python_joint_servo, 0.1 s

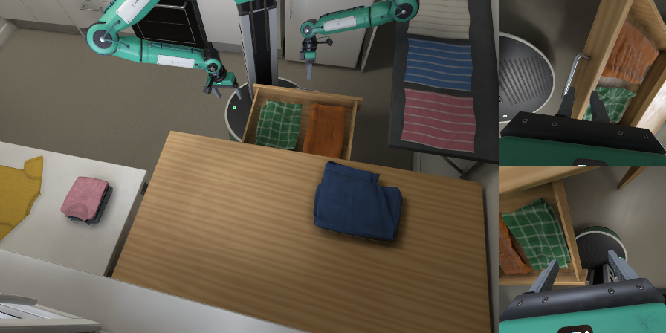R joints 66 60 -121 132 37 -55 -64, 309 -224 887, 7 17 -98, -44 -88 -19, 90. L joints 42 40 -130 124 -18 -79 20, 229 164 795, 49 -11 -86, 84 -21 50, 28. Torso joints 803. Base. Camera 1205 -225 1984, -44 1 -90, 22 97 -9
right.servo_j([1.147, 1.040, -2.103, 2.306, 0.651, -0.953, -1.110])
right.gripper.move(0.090)
left.servo_j([0.726, 0.702, -2.270, 2.166, -0.313, -1.385, 0.346])
left.gripper.move(0.028)
torso.move(0.803)
base.move(0.000, 0.000, 0.000)

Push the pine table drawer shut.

left.servo_j([0.659, 0.752, -2.269, 2.111, -0.506, -1.294, 0.296])
